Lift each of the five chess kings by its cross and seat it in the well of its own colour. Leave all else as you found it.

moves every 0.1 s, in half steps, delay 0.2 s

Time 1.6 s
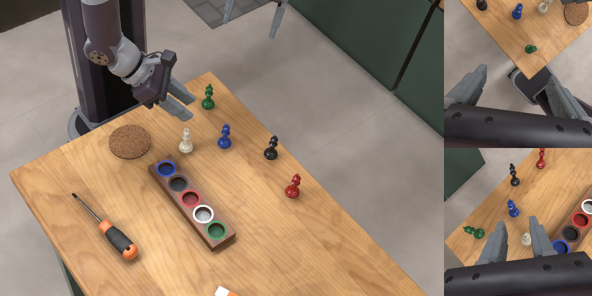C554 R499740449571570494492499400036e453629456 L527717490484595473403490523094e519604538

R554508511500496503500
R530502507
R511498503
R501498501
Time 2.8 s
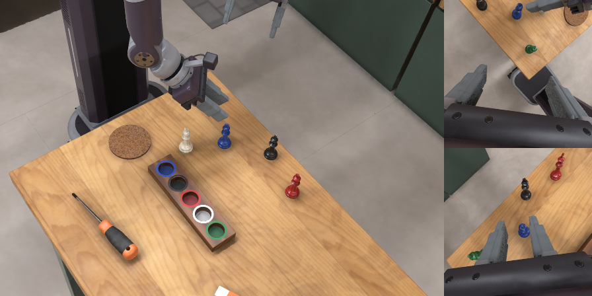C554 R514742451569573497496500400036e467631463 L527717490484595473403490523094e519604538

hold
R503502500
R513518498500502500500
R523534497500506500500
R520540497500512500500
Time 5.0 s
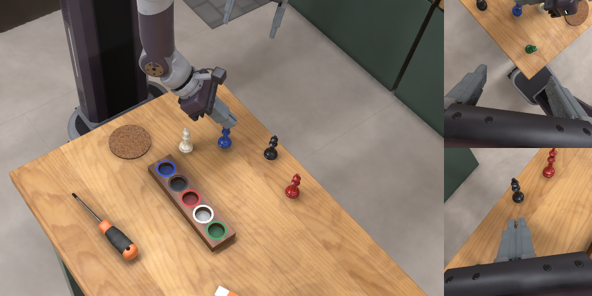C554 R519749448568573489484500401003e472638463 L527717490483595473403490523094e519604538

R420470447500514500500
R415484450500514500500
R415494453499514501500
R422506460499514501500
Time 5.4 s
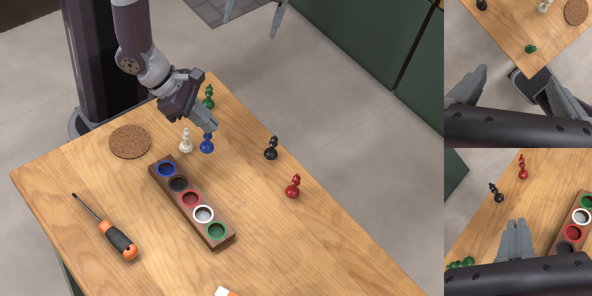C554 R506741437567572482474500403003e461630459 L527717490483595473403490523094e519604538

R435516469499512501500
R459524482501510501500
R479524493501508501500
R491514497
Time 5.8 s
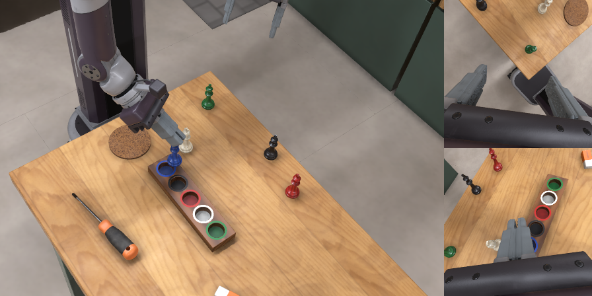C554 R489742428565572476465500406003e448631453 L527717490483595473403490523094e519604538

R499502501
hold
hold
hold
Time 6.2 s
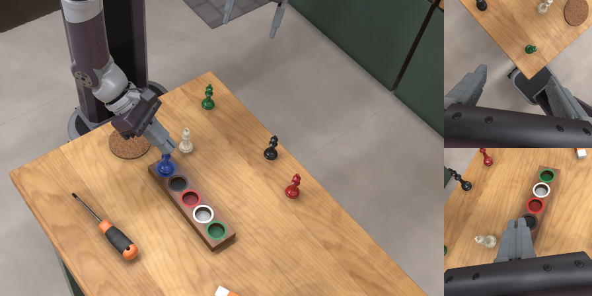C554 R487745426563573474462500408003e447634451 L527717490484595473403490523094e519604538

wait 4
R500500506
R500502508e506504491 Le500500500
R499504510
R499504504
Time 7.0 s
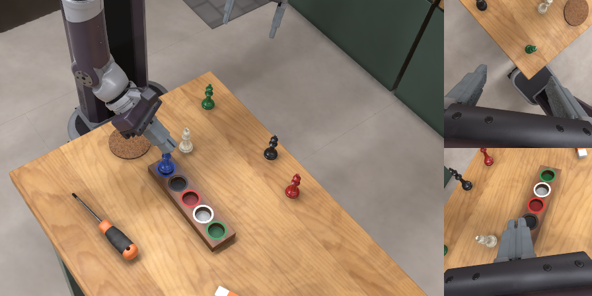C554 R487746427563573474462500408003e447634451 L527717490484595473403490523094e519604538

R499504501
R499504501
R500508503
R500510503
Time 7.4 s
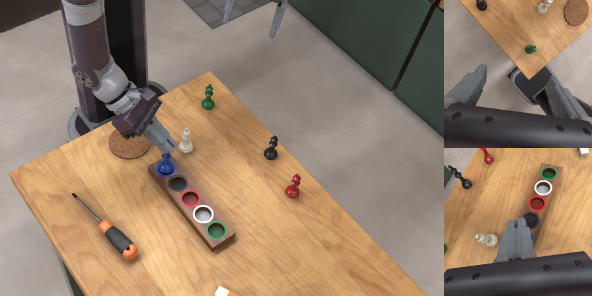C554 R487747427563573474462500408003e448635450 L527717490484595473403490523094e519604538

R500510503
R499508501
R499508501
R500510503
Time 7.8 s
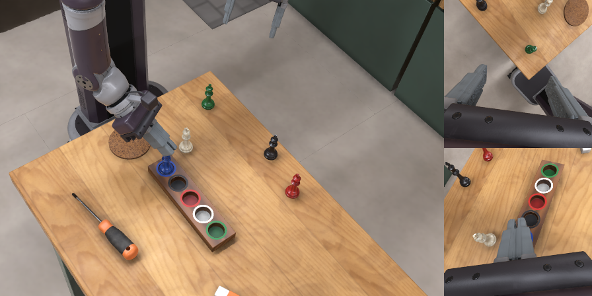C554 R487749427563573474462500408003e448637449 L527717490484595473403490523094e519604538

R500508503
hold
hold
hold
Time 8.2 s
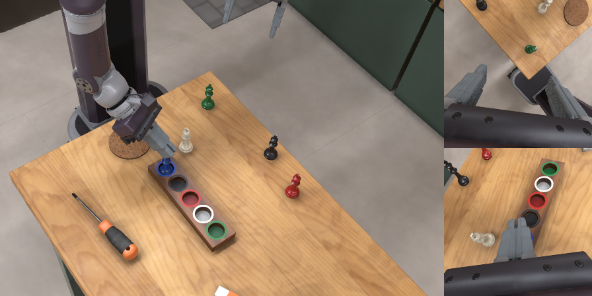C554 R487751427564572474462500408003e448639448 L527717490484595473403490523094e519604538

R500498500500500500500
hold
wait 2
R499498504500500500533
hold
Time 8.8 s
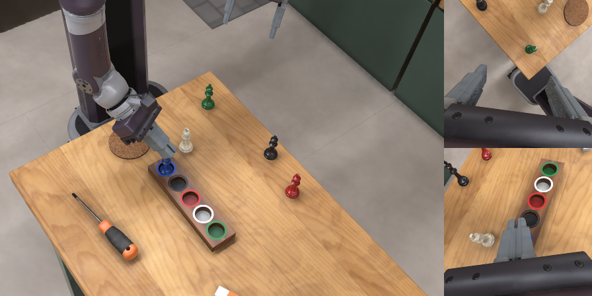C554 R487751427564572474462500408003e448639448 L527717490484595473403490523094e519604538

R500498503
hold
hold
hold
R496486504
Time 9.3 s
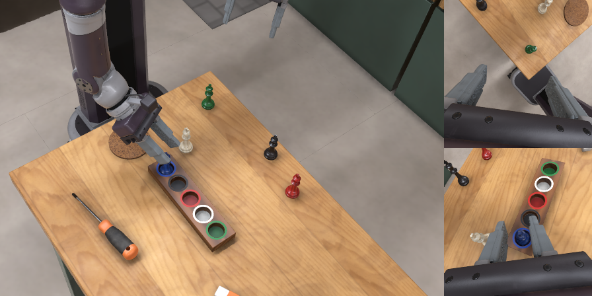C554 R487751427564572474462500408036e448639448 L527717490484595473403490523094e519604538

R493470510
R493456524
R497450537
R508462552499498499500
R519484566
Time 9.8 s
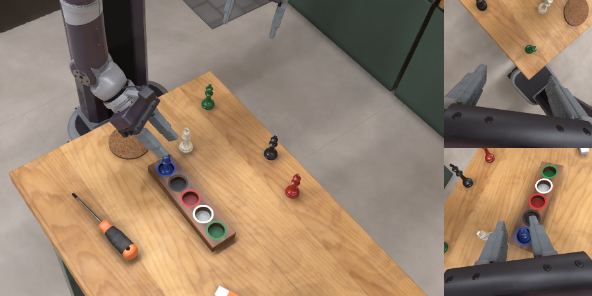C554 R486745430564573474461500408036e447634450 L527717490484595473403490523094e519604538

R523506565
R522518558
R515520542e528526514 Le501500499
R507516530
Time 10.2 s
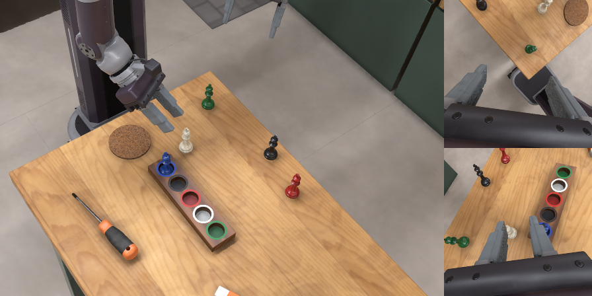C554 R489741442564572474462500408036e453630455 L527717490484595473403490523094e519604538

R503508517499498499500
hold
hold
hold
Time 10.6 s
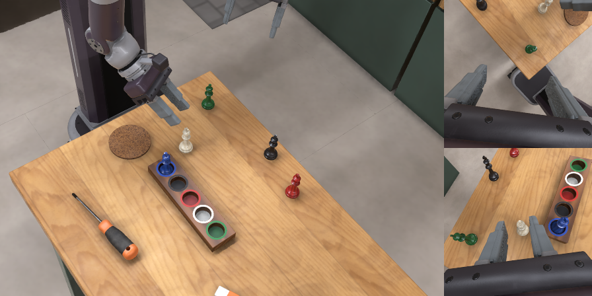C554 R491745448564572474463499407036e458634457 L527717490484595473403490523094e519604538

hold
R513508496
R527520490e518520510 Le503500497
R527526490e516526513 Le504500496
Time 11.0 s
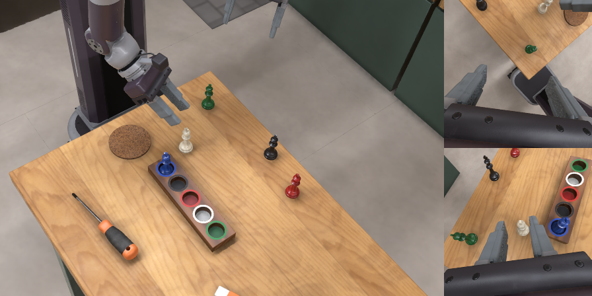C554 R491745448565572474463500407036e458634457 L527717490484595473403490523094e519604538

R517524494e510526510 Le504500496
R510518496e506520506 Le504500496
R504512499
hold
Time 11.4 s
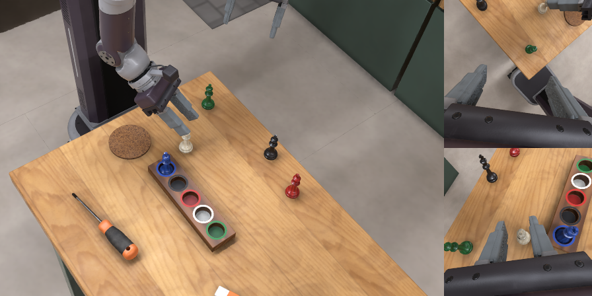C554 R496751446565572474463499407036e461639459 L527717490483595473403490523094e520603537

hold
hold
R501498501500502500464
hold
hold
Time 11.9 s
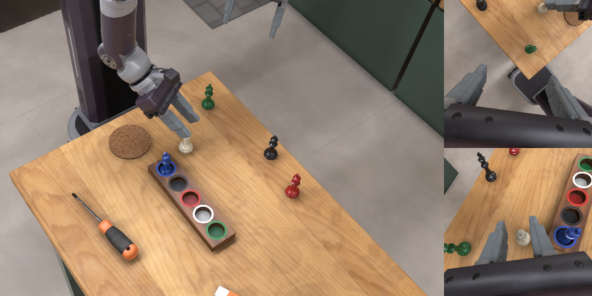C554 R497752446565572474463499407036e461641459 L527717490484595473403490523094e520603537

hold
hold
hold
R500482494500498500500
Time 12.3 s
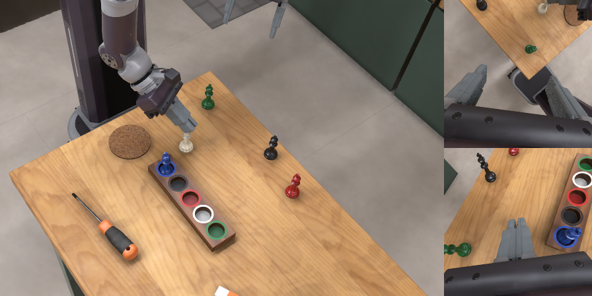C554 R497752446564572473462500407003e461641459 L527717490484595473403490523094e520603537

R503466486e483468511 Le503500497
R508458466500496500500
R514458443500496500500
R518462425500496500500
R519470421500496500500
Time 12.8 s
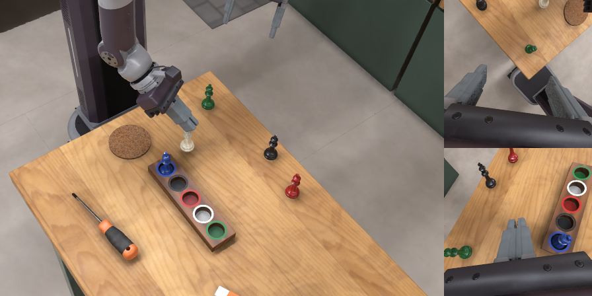C554 R498747442565572474464500407003e458636461 L527717490483595473403490523094e520603537

R520478416499496499500
R520484416
R520490414499498501500
R520498416499496501500
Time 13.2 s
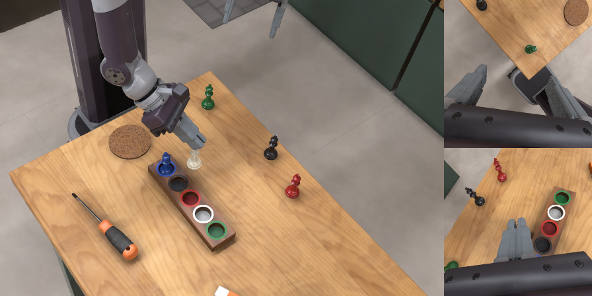C554 R502741424566572477467500406003e455633457 L527717490484595473403490523094e520603537

R518506425499496499500
R514514440499498499500
R508520463
R506518483499500499500
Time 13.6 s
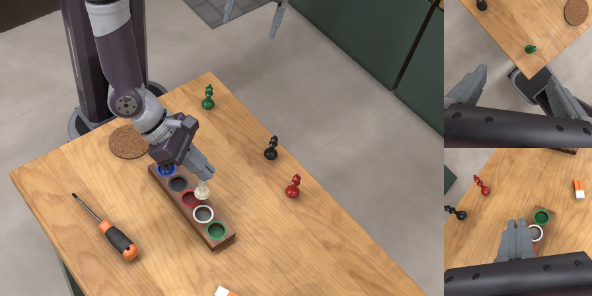C554 R506741406566572479470500405003e454639451 L527717490484595473403490523094e520603537

R503510497
R500502503
hold
hold
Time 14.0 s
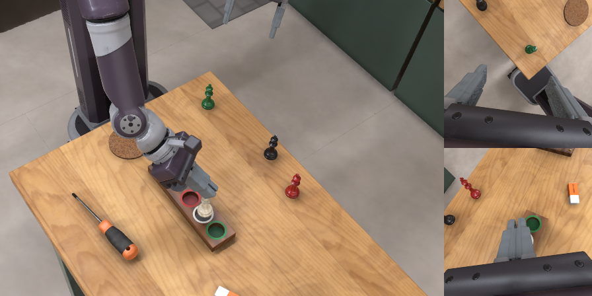C554 R508745400567572479470499405003e454645449 L527717490484595473403490523094e520603537

hold
R497502503
R496506501
R496508501
R499510501
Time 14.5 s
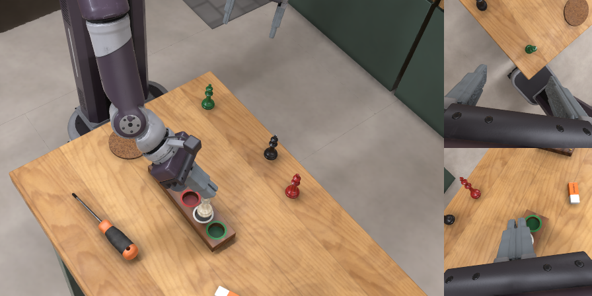C554 R508745400567571479470499405003e454646449 L527717490484595473403490523094e520603537

R500510503
R500510503
R500508503
R500508503
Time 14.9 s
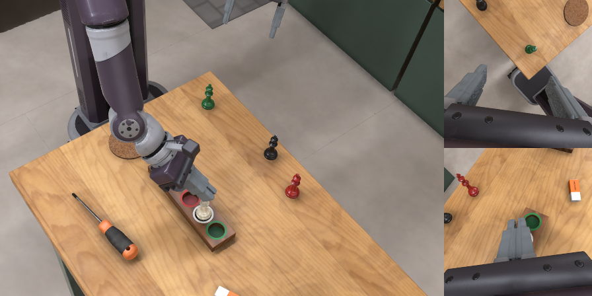C554 R507748400567571479470499405003e454648448 L527717490484595473403490523094e520603537

R500508503
R499510501
R499506501
hold
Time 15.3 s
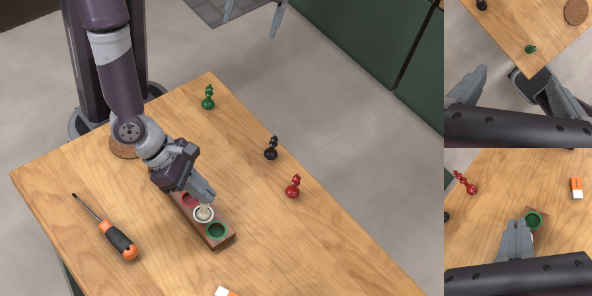C554 R507750400567571479470499405003e454650448 L527717490484595473403490523094e520603537

hold
R500498503500498500533
hold
hold
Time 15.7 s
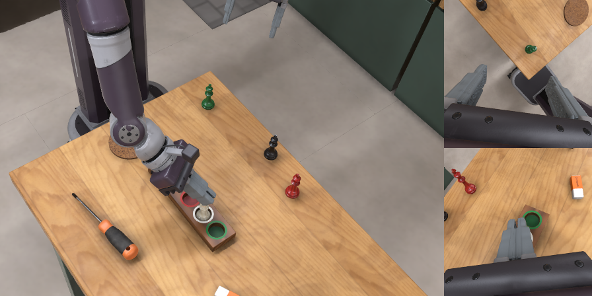C554 R507751400567571479470499405003e454651448 L527717490484595473403490523094e520603537

hold
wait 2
R497482506
R500464511
R519452521
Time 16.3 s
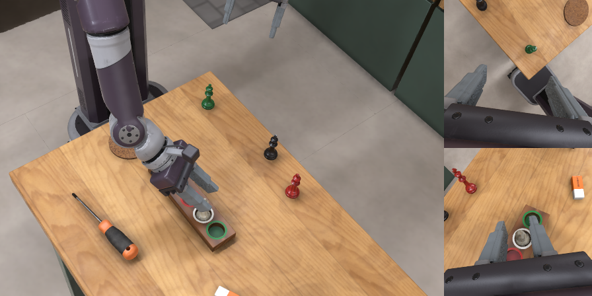C554 R507751400567571479471500404036e454651447 L527717490484595473403490523094e520603537

R543452531499500499500
R563464536
R575478540500500497500
R580490539
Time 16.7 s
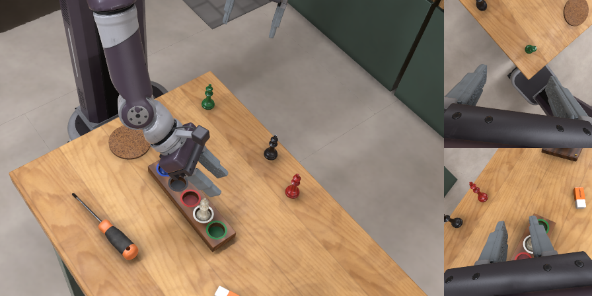C554 R513742405567571478470499404036e457643451 L527717490484595473403490523094e520603537

R581498537500500497500
R581504537
R580510539500500497500
R574512533
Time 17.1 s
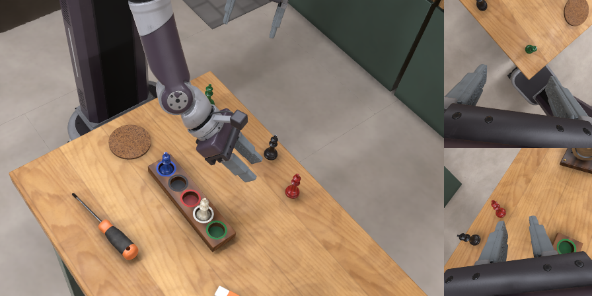C554 R531740412568570478470499405036e467642457 L527717490484595473403490523094e520603537

R564514529500500497500
R550512524
R531508517
R516504510499500499500
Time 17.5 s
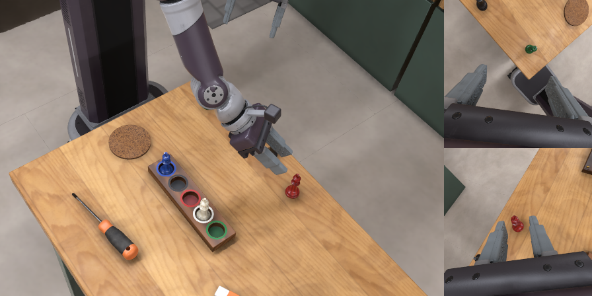C554 R546744419569569479470500404036e476648463 L527717490484595473403490523094e520603537

hold
hold
hold
hold
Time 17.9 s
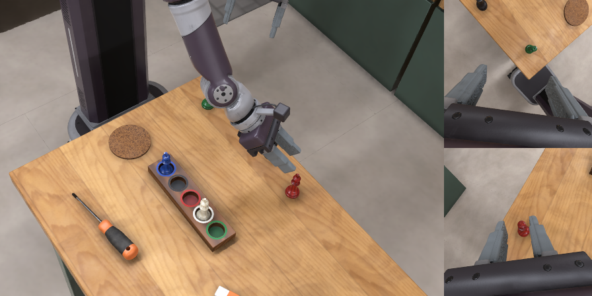C554 R549745420569569478470500405036e479650465 L527717490484595473403490523094e520603537

hold
R496498501
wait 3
R504498499500508500500
R511498497500518500500
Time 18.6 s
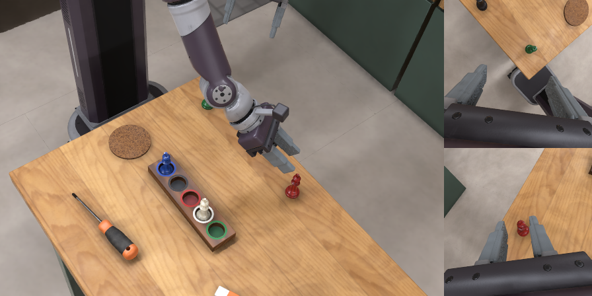C554 R549745420569569478470500405036e479650464 L527717490483595473403490523094e520603537

R516502496499526499500
R516506496499530499500
R511510497500526500500
R507512499500520500500
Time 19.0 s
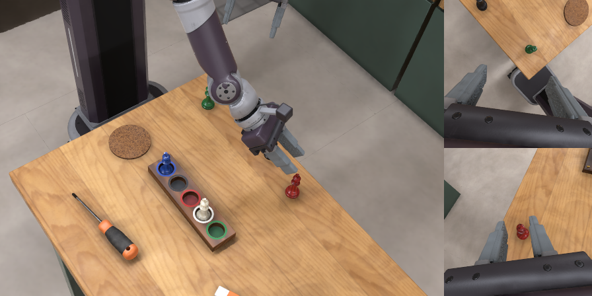C554 R551745419567568470459500409036e481651467 L527717490484595473403490523094e520603537

R508512494500518500500e500540523 Le503502497
R507510496500516500500e478562537 Le504500496
R504510501500514500500e464584546 Le504500496
R500506503500514500500
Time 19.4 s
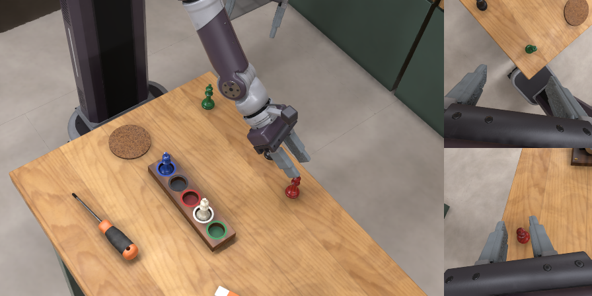C554 R554748418560569460445500417036e482657472 L527717490484595473403490523094e520603537

R494504503500516500500e469578537 Le503502497
R497504500500516500500e490544521 L499500501e504502496
R500506497499518499500e510520510
R503506494499524499500e517516508 Le503502497
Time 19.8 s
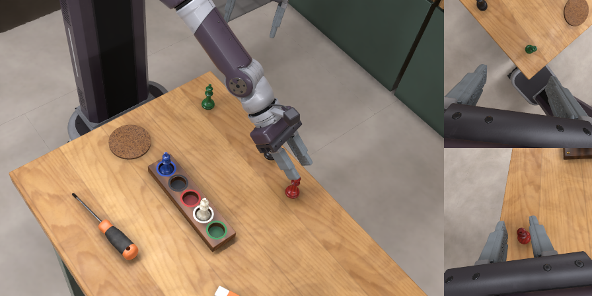C554 R554750418555569454436500423036e475674481 L527717490483595473403490523094e520603537

R503506497499524499500e517518508 Le503500497
R501502499499518499500
R500502500500512500500
R499500501
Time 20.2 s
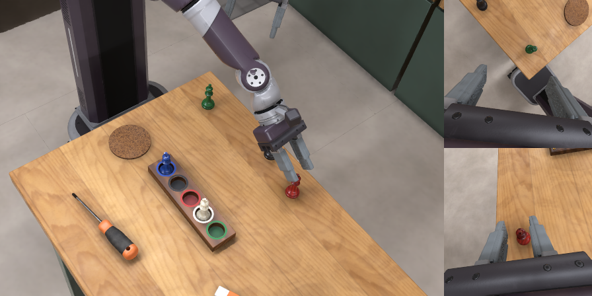C554 R555752417547569445425500434036e478677483 L527717490483595473403490523094e520602536

hold
R497496500499500499500
hold
R499498501
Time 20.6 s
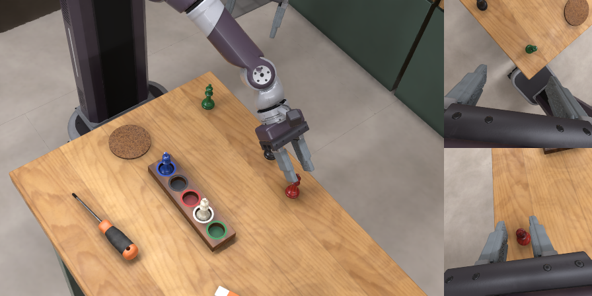C554 R555753417544569443421499438036e479679484 L527717490483595473403490523094e520602536

hold
R499498501500500500464
hold
hold
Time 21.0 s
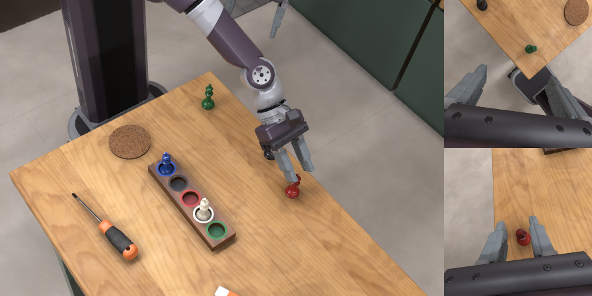C554 R555753417545568442421499438036e478680484 L527717490483595473403490523094e520602536

hold
hold
hold
R487478502500504500500
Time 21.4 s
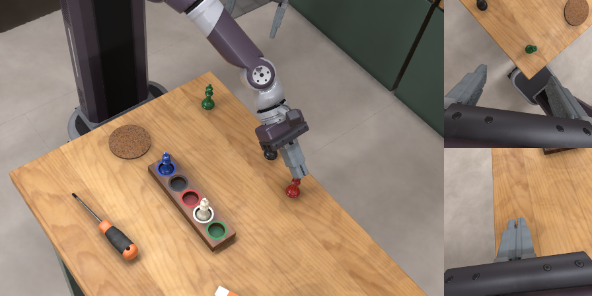C554 R555753417544569442421499438003e478679484 L527717490483595473403490523094e520602536

R473462499500510500500e492458503
R448456496500514500500e482438504 Le501498496
R422458494500518500500e469434506 Le500500500
R404466492501520501500
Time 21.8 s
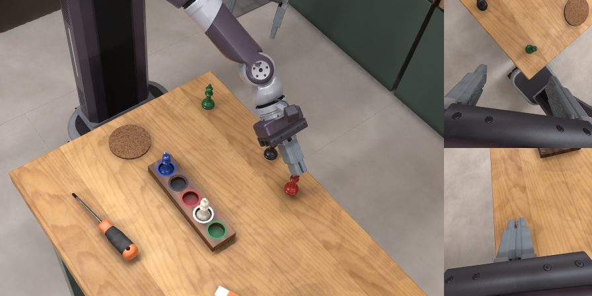C554 R552749416543568441419500441003e477675485 L527717490483595473403490523094e521602536

R395474490501522501500
R390484487501520501500
R388490485499520501500
R390498484499522501500
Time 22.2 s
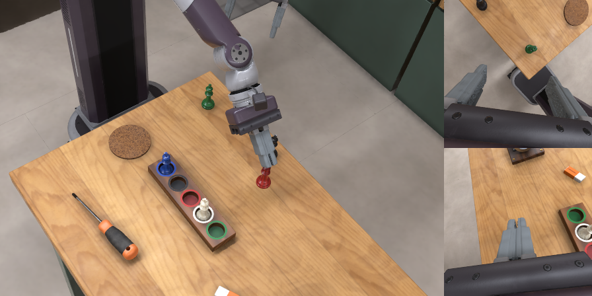C554 R534741415535568436412500452003e467664487 L527717490483595473403490523094e521602536

R392506484501522501500
R404514484501520501500
R421520484500518503500
R445522485499512501500e498496482 Le499500501
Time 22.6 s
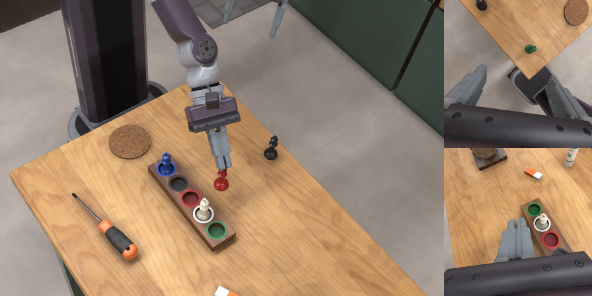C554 R511740411525568432406500465003e457656488 L527717490483595473403490523094e521602536

R467518490500508500500e501502484
R483510497e501504493
Re503502497
hold
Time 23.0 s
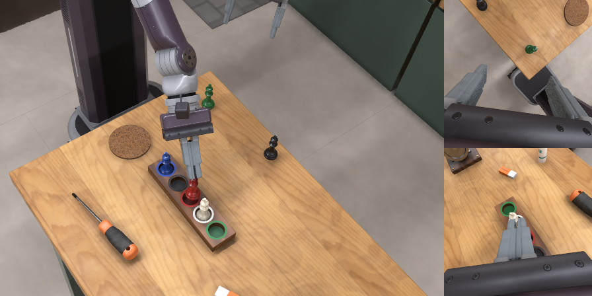C554 R499745408519569430403500474003e456655485 L527717490484595473403490523094e520602536

hold
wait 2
R501498501
hold
hold
